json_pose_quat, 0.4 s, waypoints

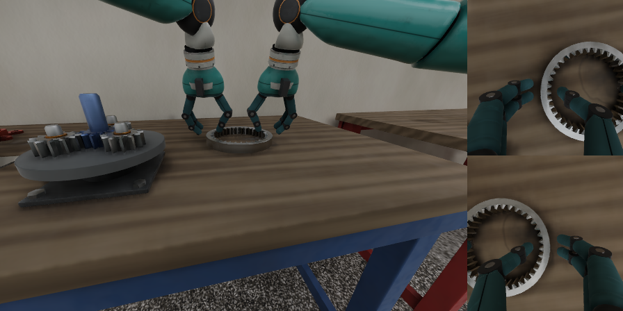R 607 -198 41, 34 -2 -94, -8 -100 0, 37, tips 0 -28 146, 12 27 146, -12 27 147. L 633 -41 40, 33 -8 -94, -25 -97 -1, 37, tips 0 28 145, 12 -26 147, -12 -26 147. Base. Camera 192 -18 142, 90 -18 -39, -20 -98 0
{"right": {"position": [0.607, -0.198, 0.041], "rotation": [0.005, 0.984, -0.042, 0.174], "gripper": 0.037, "thumb": [0.000, -0.028, 0.146], "index": [0.012, 0.027, 0.146], "middle": [-0.012, 0.027, 0.147]}, "left": {"position": [0.633, -0.041, 0.040], "rotation": [0.018, 0.977, -0.126, 0.171], "gripper": 0.037, "thumb": [0.000, 0.028, 0.145], "index": [0.012, -0.026, 0.147], "middle": [-0.012, -0.026, 0.147]}, "base": [0.000, 0.000, 0.000]}

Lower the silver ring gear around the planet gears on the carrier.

{"right": {"position": [0.608, -0.198, 0.021], "gripper": 0.026, "thumb": [0.000, -0.021, 0.146], "index": [0.012, 0.020, 0.147], "middle": [-0.012, 0.019, 0.147]}, "left": {"position": [0.635, -0.041, 0.020], "rotation": [0.018, 0.977, -0.126, 0.172], "gripper": 0.026, "thumb": [0.000, 0.021, 0.145], "index": [0.012, -0.020, 0.147], "middle": [-0.012, -0.020, 0.147]}}
